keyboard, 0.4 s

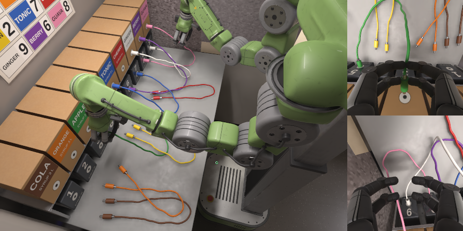R 14 718 955, -14 99 7, -45 0 -89, 24, tips 18 -20 131, 18 20 131, -18 20 131, -18 -20 131. L -263 677 389, -7 100 2, -27 0 -96, 0, tips 18 9 130, 18 -7 130, -18 -14 130, -18 13 129. Base. Camera 1721, -3 83 56, 100 4 0

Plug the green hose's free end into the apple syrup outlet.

L> a9 w2
